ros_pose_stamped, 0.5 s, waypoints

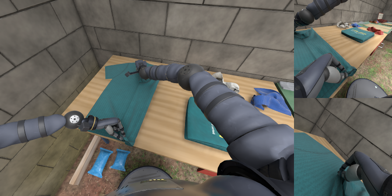R 818 -66 846, 49 3 -87, 87 5 49, 0, tips 15 38 125, 17 52 126, 6 45 62, -10 43 56, -22 42 51. L 334 75 839, -52 -39 -76, -60 80 0, 0, tips 16 -39 125, 16 -54 126, 6 -45 63, -10 -43 56, -22 -42 51. Base. Head -10 52. Camera 125 -12 1388, 61 -11 -79, -17 -99 0
right_pose: {position: {x: 0.8176, y: -0.0659, z: 0.8459}, orientation: {x: 0.664, y: 0.704, z: 0.183, w: 0.174}}
right_gripper: {position: 0.0000}
right_thumb: {thumb_x: 0.0150, thumb_y: 0.0379, thumb_z: 0.1253}
right_index: {index_x: 0.0166, index_y: 0.0516, index_z: 0.1257}
right_middle: {middle_x: 0.0061, middle_y: 0.0449, middle_z: 0.0624}
right_ring: {ring_x: -0.0100, ring_y: 0.0428, ring_z: 0.0561}
right_little: {little_x: -0.0219, little_y: 0.0417, little_z: 0.0508}
left_pose: {position: {x: 0.3341, y: 0.0753, z: 0.8390}, orientation: {x: 0.297, y: -0.889, z: 0.110, w: 0.331}}
left_gripper: {position: 0.0000}
left_thumb: {thumb_x: 0.0156, thumb_y: -0.0392, thumb_z: 0.1251}
left_index: {index_x: 0.0162, index_y: -0.0543, index_z: 0.1263}
left_middle: {middle_x: 0.0061, middle_y: -0.0447, middle_z: 0.0629}
left_ring: {ring_x: -0.0104, ring_y: -0.0426, ring_z: 0.0559}
left_little: {little_x: -0.0220, little_y: -0.0418, little_z: 0.0510}
base: {forward: 0.0000, left: 0.0000, turn_left: 0.000}
head: {pan: -0.173, tilt: 0.908}

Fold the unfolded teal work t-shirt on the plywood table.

right_pose: {position: {x: 0.7921, y: -0.0944, z: 0.9099}, orientation: {x: 0.697, y: 0.688, z: 0.141, w: 0.142}}
right_thumb: {thumb_x: 0.0190, thumb_y: 0.0739, thumb_z: 0.1073}
right_index: {index_x: 0.0230, index_y: 0.0182, index_z: 0.1061}
right_middle: {middle_x: 0.0061, middle_y: 0.0449, middle_z: 0.0628}
right_ring: {ring_x: -0.0099, ring_y: 0.0424, ring_z: 0.0561}
right_little: {little_x: -0.0213, little_y: 0.0411, little_z: 0.0512}
left_pose: {position: {x: 0.3253, y: 0.0625, z: 0.8537}, orientation: {x: 0.326, y: -0.904, z: 0.090, w: 0.263}}
left_gripper: {position: 0.0005}
left_thumb: {thumb_x: 0.0191, thumb_y: -0.0737, thumb_z: 0.1073}
left_index: {index_x: 0.0230, index_y: -0.0196, index_z: 0.1073}
left_middle: {middle_x: 0.0061, middle_y: -0.0447, middle_z: 0.0627}
left_ring: {ring_x: -0.0106, ring_y: -0.0429, ring_z: 0.0558}
left_little: {little_x: -0.0216, little_y: -0.0418, little_z: 0.0509}
